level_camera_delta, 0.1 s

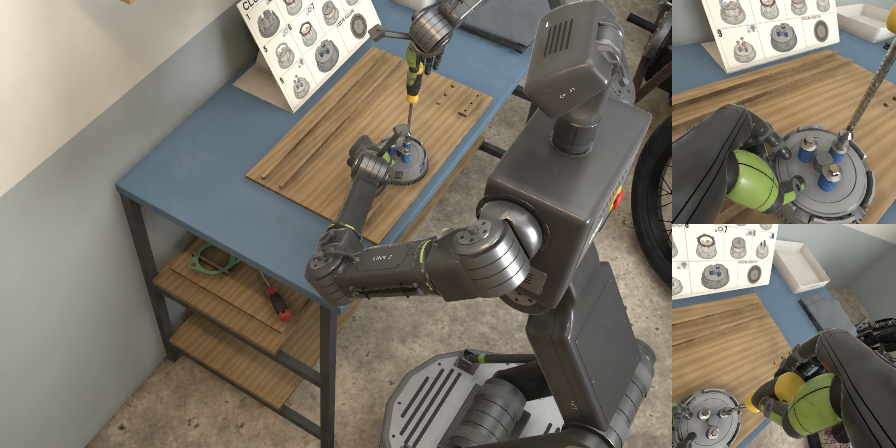R 179 1162 1347, -1 100 1, 8 -1 100, 20, tips 23 29 124, 20 65 125, 3 63 126, -12 58 122, -28 60 109. L 129 1377 1306, 51 76 40, 61 1 -79, 11, tips 19 -28 124, 17 -64 125, 7 -44 73, -10 -41 65, -21 -39 59. Base. Camera 1434, 1 78 63, 100 -1 0

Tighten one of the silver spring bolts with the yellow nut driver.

R498500501500500500485t503531487i499483494m501488495r500500500l500501500 L499510497498500500502t497501500i499498501m500500500r500500499l500500500 B500500500
